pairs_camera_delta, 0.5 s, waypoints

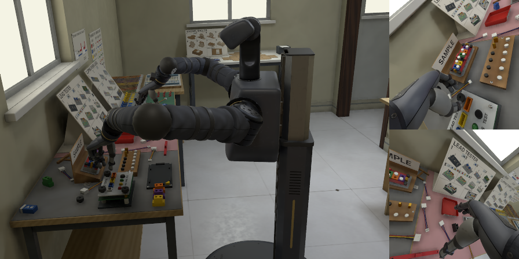R -202 -87 1650, 4 94 35, -91 -11 39, 96, tips 15 -12 123, 21 106 124, 4 106 125, -13 107 122, -28 104 102. L -311 126 1325, 4 94 35, 82 17 -55, 28, tips 15 -25 125, 24 -68 125, 6 -69 125, -10 -40 66, -22 -39 60. Base. Camera 659, -4 -94 -35

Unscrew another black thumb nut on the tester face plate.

R: position x=+0 y=+0 z=+0 | L: position x=+1 y=+18 z=+6 grip=-10 thumb thumb_x=+0 thumb_y=-2 thumb_z=-1 index index_x=+0 index_y=+6 index_z=+0 middle middle_x=+0 middle_y=+8 middle_z=+0 ring ring_x=+0 ring_y=+0 ring_z=+0 little little_x=+0 little_y=+0 little_z=+0 | base forward=+0 left=+0 turn_left=+0.0
